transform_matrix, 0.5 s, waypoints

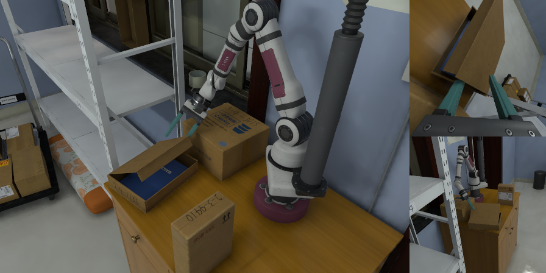R 358 -139 124, 54 31 -78, 84 -19 51, 50. Camera 169 717 768, 8 -80 -59, -99 -10 0
matrix: -0.006 0.838 0.545 0.358 0.931 -0.194 0.309 -0.139 0.365 0.509 -0.780 0.124; gripper: 0.050

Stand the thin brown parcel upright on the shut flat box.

matrix: -0.013 0.842 0.539 0.335 0.932 -0.184 0.311 -0.148 0.361 0.506 -0.783 0.150
